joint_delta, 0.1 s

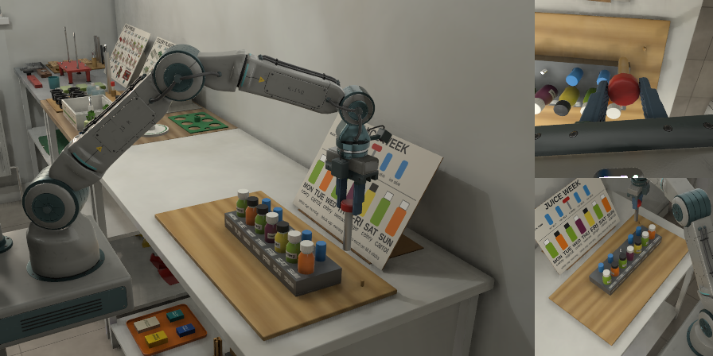R joints 27 41 -1 67 0 72 -37, 611 -290 1033, 1 0 -100, 15 -99 1, 37. Torso joints 508. Base. Camera -107 -1207 1576, 45 80 -38, 87 -49 1

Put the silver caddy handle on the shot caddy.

R493463522545486492433490
